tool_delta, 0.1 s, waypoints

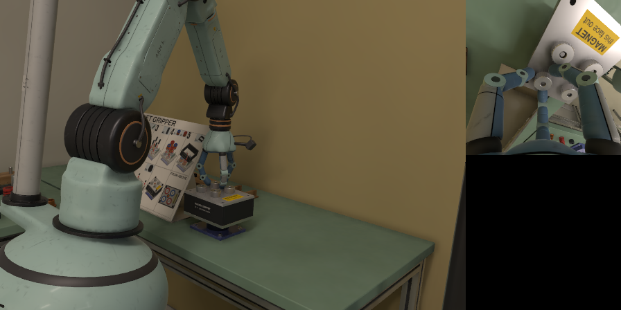R -27 348 1217, 0 100 0, -70 0 -71, 33, tips 0 -24 146, 23 5 146, -23 12 146. Base. Camera 472, 1 22 98, 100 -5 0

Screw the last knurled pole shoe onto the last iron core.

R500500500500501482497t500500500i500500500m505500499 B500499500
